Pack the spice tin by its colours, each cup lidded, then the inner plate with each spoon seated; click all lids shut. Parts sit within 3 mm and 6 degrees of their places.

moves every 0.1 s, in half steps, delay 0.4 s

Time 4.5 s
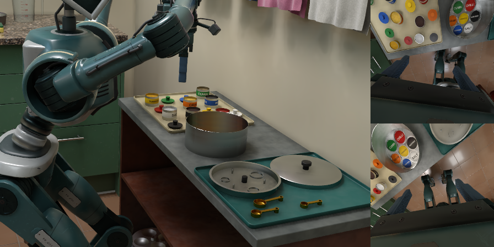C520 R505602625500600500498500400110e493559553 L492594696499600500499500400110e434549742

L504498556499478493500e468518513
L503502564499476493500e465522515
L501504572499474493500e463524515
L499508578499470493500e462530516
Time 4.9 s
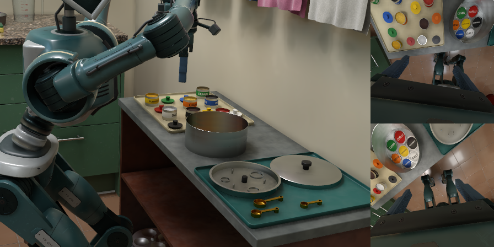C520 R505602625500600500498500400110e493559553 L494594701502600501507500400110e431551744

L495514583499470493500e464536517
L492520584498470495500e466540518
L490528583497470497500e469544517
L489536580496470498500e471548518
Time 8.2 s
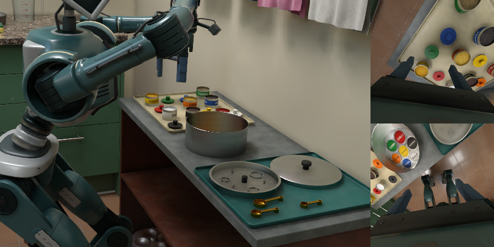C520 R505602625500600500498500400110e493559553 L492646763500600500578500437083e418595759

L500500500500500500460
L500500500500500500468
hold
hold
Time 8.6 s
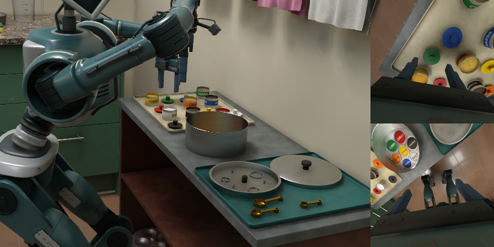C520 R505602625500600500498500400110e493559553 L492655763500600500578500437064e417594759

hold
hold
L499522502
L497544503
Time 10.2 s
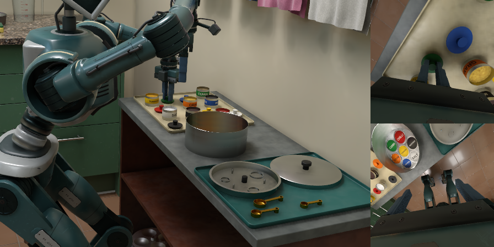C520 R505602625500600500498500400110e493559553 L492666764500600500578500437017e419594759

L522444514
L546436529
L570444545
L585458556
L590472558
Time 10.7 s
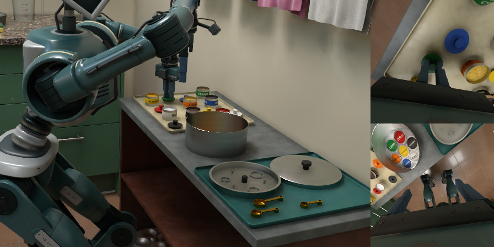C520 R505602625500600500498500400110e493559553 L493664764500600500578500437016e419594759

L591480561
L590486558e616510478
L573498547e598502475
L550506535e571498476
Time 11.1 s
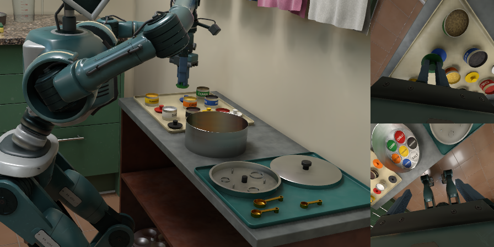C520 R505602625500600500498500400110e493559553 L509651774500600499578500437016e432598760

L526508520
hold
hold
hold
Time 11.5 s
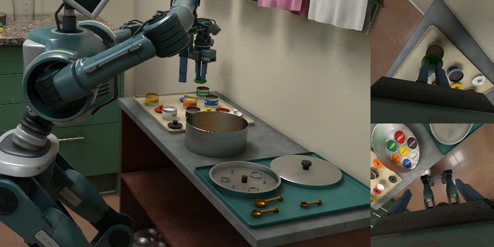C520 R505602625500600500498500400110e493558553 L524649784500600499578499437016e455600755

L500518500
L500536500
L500542500
L500536500
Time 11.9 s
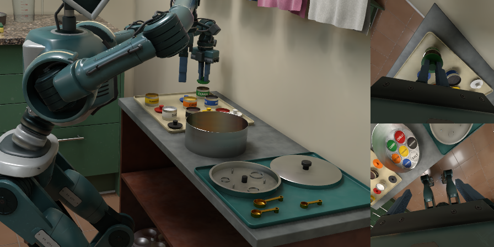C520 R505602625500600500498500400110e493559553 L528650786500600500578500437016e460600753

L500532500
L500532500
L502532501
L500528500
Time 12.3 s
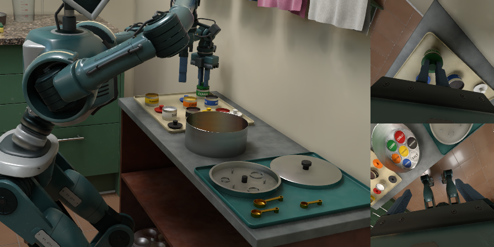C520 R505602625500600500498500400110e493559553 L528657786500600500578500437016e460602753

L500508500
L500484500
L500456500
L498436499
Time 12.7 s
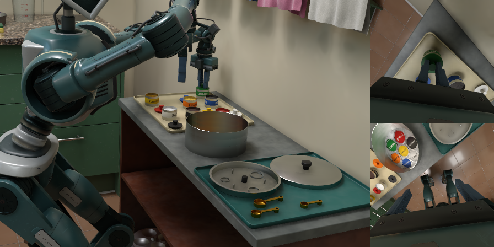C520 R504602625500600501498501400110e493558553 L528658786501600500578499437016e460603753

L498456499
L500484500
hold
hold
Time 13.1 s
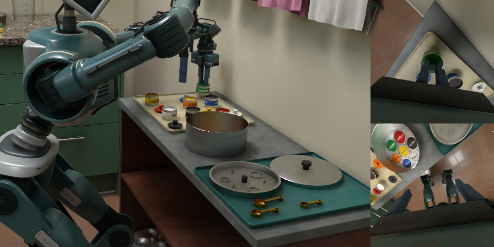C520 R505602625500600500498500400110e493559553 L528652786500600500578500437016e460602754

L505486474
L509476443
L512474416
L514480402
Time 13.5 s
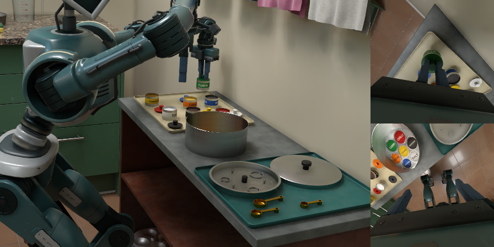C520 R505602625500600500498500400110e493559553 L528649786500600500578500437016e460600753

L515484393
L516484392
L516484392
L518484392
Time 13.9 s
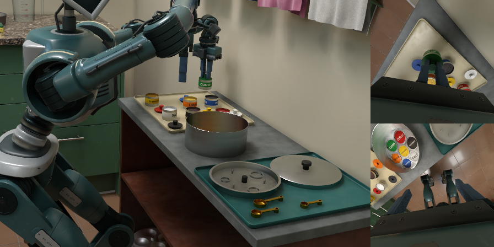C520 R505602625500600500498500400110e493559553 L530644773500600501578500437016e457599755

L518484392499500502500
L518484392e537494485
L516484392e538492482
L515484393
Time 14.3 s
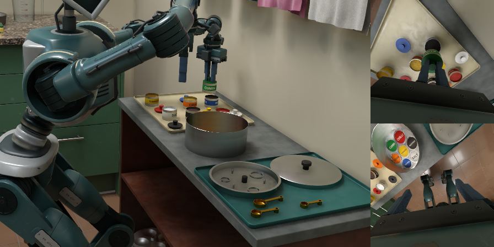C520 R505602625500600500498500400110e493559553 L533641750501600500578500437016e458600754

L515486393
L517486394
L517484394
L516482392
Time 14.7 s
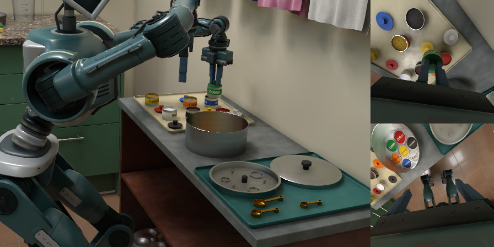C520 R505602625500600500498500400110e493559553 L536638727500600500578500437016e465599751

L516484392e555488452
Re498498499 L518486392e553474449
L517490394e552472444
L515496400
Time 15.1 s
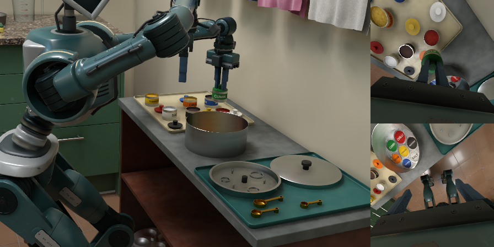C520 R505602625500600500498500400110e493558553 L539635704500600500578500437016e476599744

L512510422
L509520449
L504516476
hold
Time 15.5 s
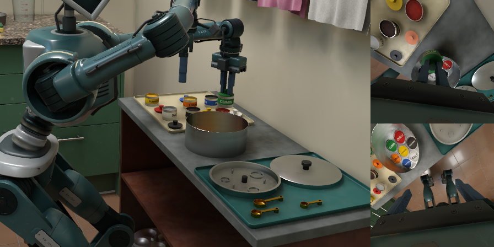C520 R505602625500600500498500400110e492558553 L542632681500600500578500437016e488594733

hold
hold
hold
L502524501
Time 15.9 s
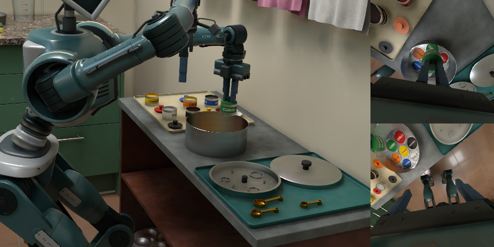C520 R505602625500600500498500400110e492558553 L544635671500600500578500437016e494595725

L504550502
L504572502
L502578501
L500570500
L500552500
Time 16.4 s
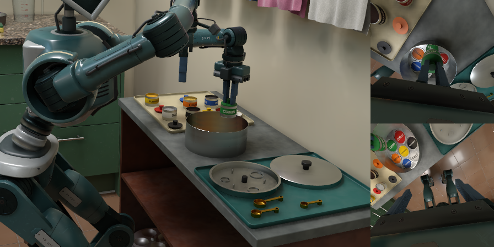C520 R505602625500600500498500400110e492558553 L544638671500600500578500437016e494596726

L500536500
L500526500
L499514502
L500504500
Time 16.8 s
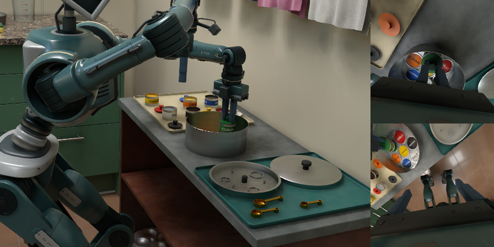C520 R505602625500600500498500400110e492558553 L544654672500600500578500437016e493603726

hold
hold
L500502500500500500511
hold
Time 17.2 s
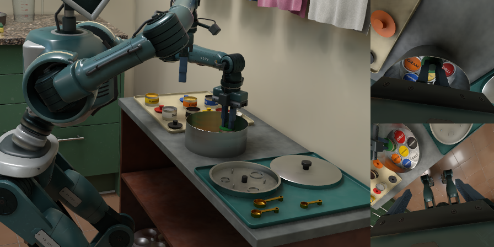C520 R505602625500600500498500400110e492558553 L544658672500600500578500437016e493605727

hold
hold
hold
hold
L500472500
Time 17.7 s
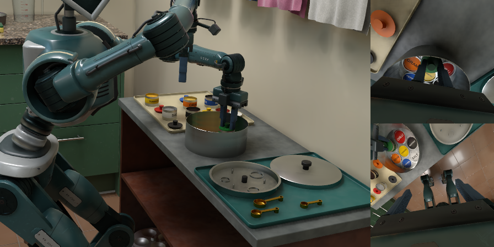C520 R505602625500600500498500400110e492558553 L544658672500600500578500437027e493605727

L497444503
L482426516
L465430537
L448456556
L436488568
L431510575
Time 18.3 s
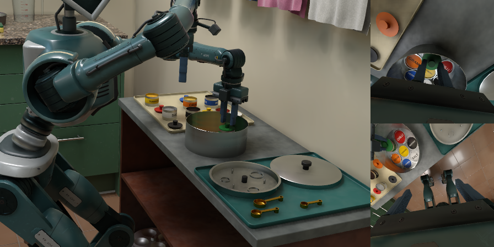C520 R505602625500600500498500400110e492558553 L544652672500600500578500437027e493603727

L428516576
L429516574
L429516574
L431516575
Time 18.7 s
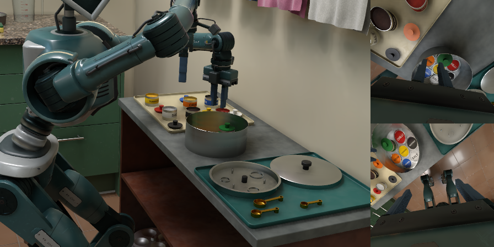C520 R505602625500600500498500400110e492558553 L534643683501600500578499437027e484600738

L430516577
L431516575
L429516574
L429514574
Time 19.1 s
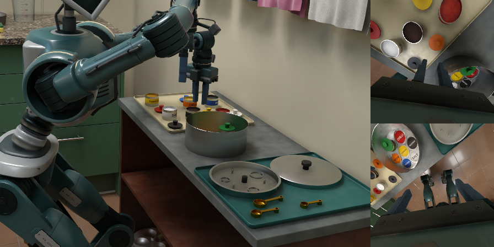C520 R505602625500600500498500400110e492558553 L519646699501600500578499437027e465601751

L431516575
L434520572
L437526566
L453534547e433492493
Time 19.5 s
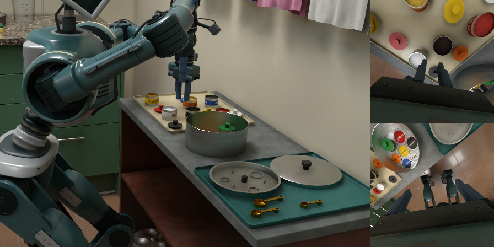C520 R505602625500600500498500400110e492558553 L504649715501600500578500437027e443599759

L475536528
L490524513
hold
hold
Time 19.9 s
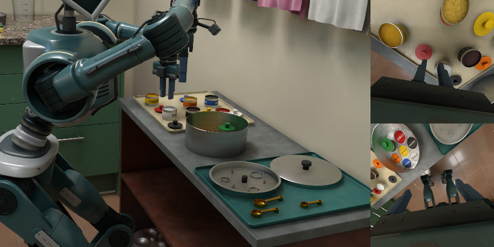C520 R505602625500600500498500400110e492558553 L492653729500600500578500437027e420596759

hold
hold
hold
L502500501
